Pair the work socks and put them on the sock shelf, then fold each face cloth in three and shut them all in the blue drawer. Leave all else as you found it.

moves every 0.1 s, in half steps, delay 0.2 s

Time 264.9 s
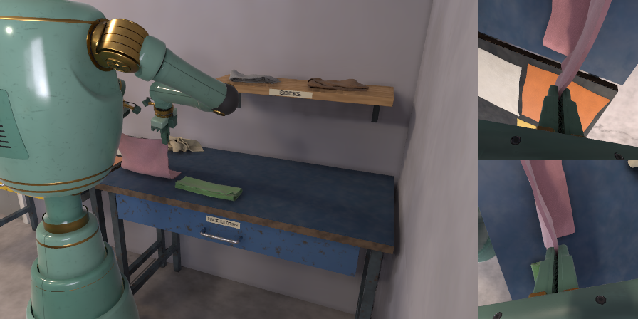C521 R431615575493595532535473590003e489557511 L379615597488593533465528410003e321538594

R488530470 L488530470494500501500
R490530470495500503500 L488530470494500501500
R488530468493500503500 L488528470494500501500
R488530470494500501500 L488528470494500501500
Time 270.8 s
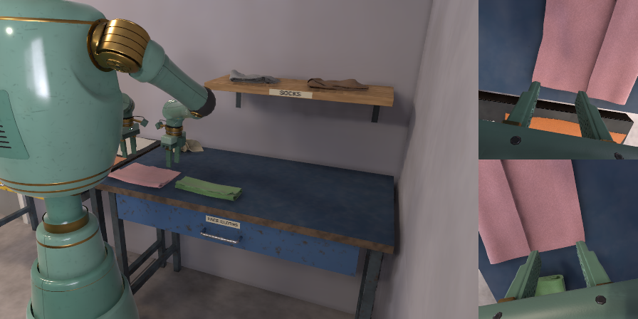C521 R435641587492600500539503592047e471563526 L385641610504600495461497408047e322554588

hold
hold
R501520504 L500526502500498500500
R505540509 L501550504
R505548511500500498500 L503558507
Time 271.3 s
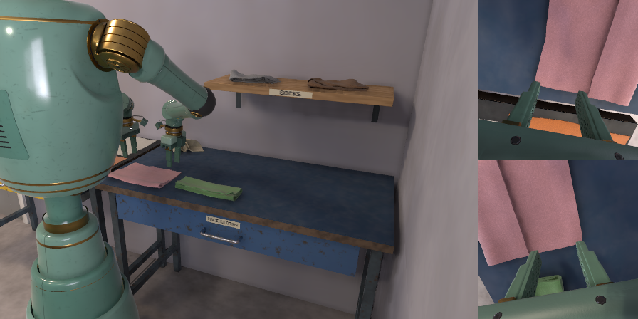C521 R435641588493600502539501592047e471563526 L385641611506600497460499408047e321554588

R503546510 L505550511
R501528506 L503530507
hold
hold
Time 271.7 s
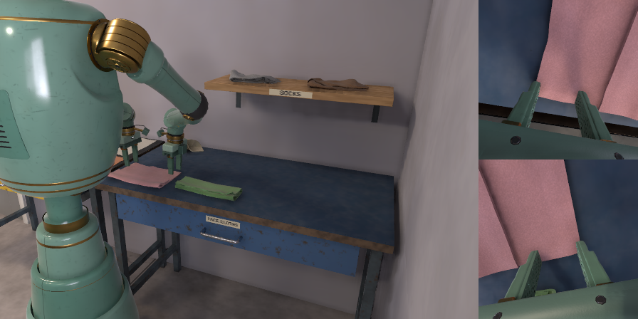C521 R436651590494600501539501592047e464567528 L386652613506600496461499408047e327561584

hold
R498500498
R498502498 L498502498
R500504500 L500504498
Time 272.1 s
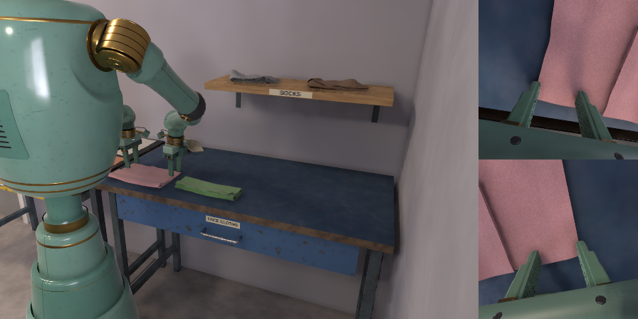C521 R436652590494600502539501592047e463567528 L386654613506600497461499408047e328561584

R500506500 L500506498
R498506500 L500506498
R500506500 L500506498
R500506500
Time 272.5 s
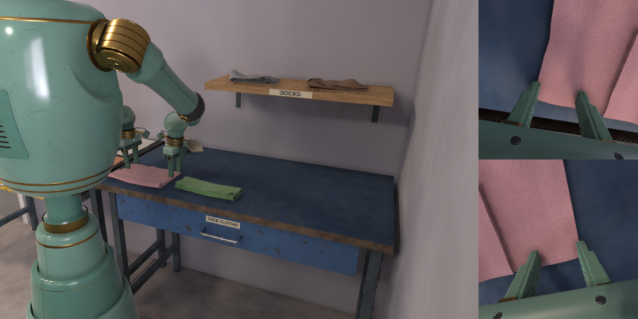C521 R436653590494600502539501592047e462567528 L386654613506600497461499408047e328562583

R500506500
hold
hold
hold
hold
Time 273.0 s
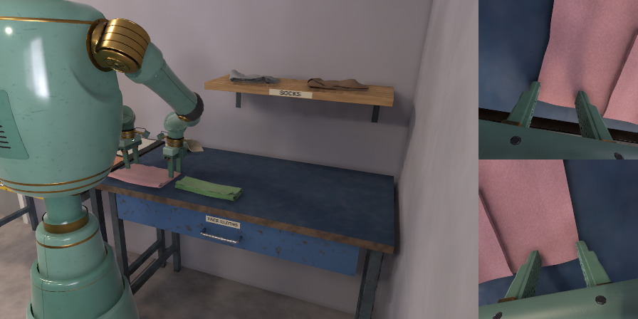C521 R436654590494600502539501592047e462567528 L386654613506600497461499408047e329562583

R500506500502500500495 L500506498498500500495
hold
R500506500500500500495 L500506500500500498495
hold
R500504500502500500496 L500506500500500500496
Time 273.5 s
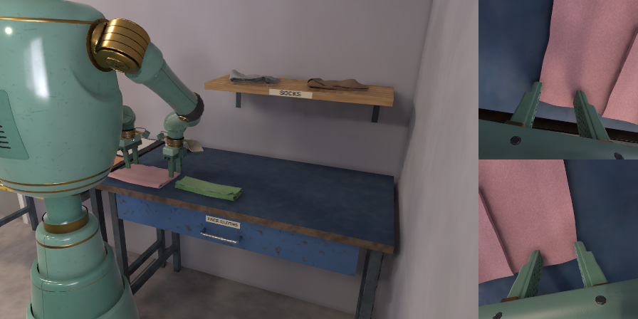C521 R436654590494600502539500592043e462568528 L386654613506600496461499408043e329562583

hold
R502506500500500500495 L500506500500500500495
hold
R502506500500500498495 L500506500500500500495
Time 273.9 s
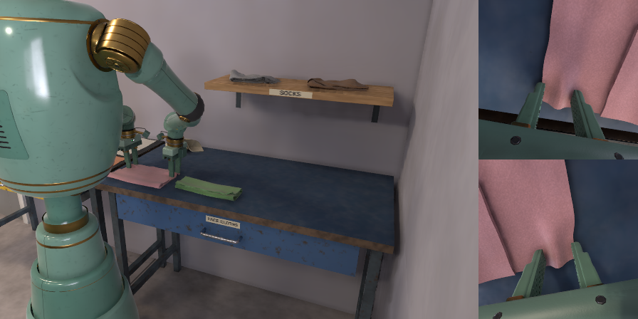C521 R435654590494600502539501592031e462568528 L386654613506600497461499408031e329562583

hold
R502506500502500500497 L500506500500500500496
hold
R502506500500500500495 L500506500500500500495
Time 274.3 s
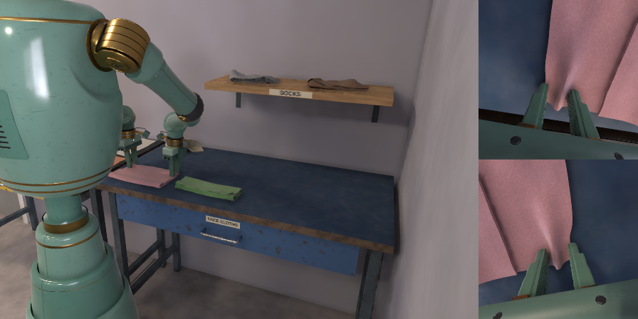C521 R435654590494600502539501592024e462568528 L386654613506600497461499408023e329562583

hold
R502506500500500500495 L498506500500500500495
hold
R502504500500500498495 L500508500500500500496
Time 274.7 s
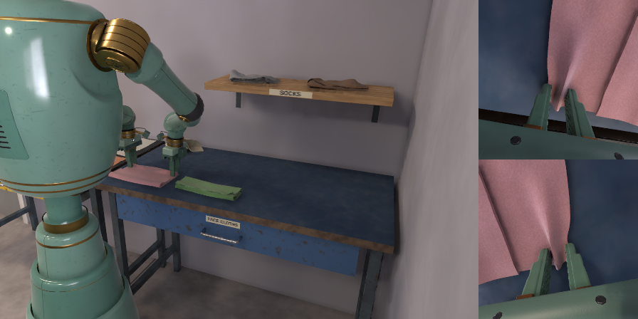C521 R435654590494600502539501592020e462568528 L386654613506600497461499408019e329562583

hold
R502506502502500500497 L498506500500500500497
hold
R502506500500500500497 L500506500500500500497
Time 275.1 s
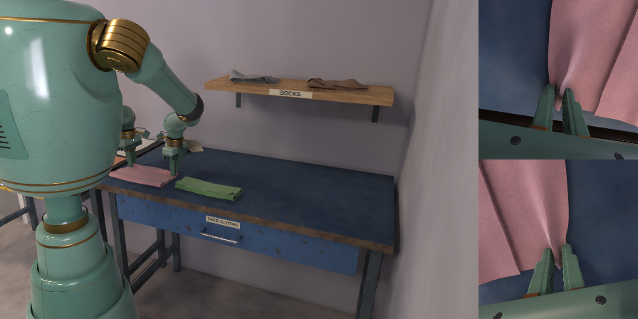C521 R435654590494600502539501592009e462568528 L386654613506600497461499408010e329562583

hold
L500506500500500500497
hold
R502506500500500500497
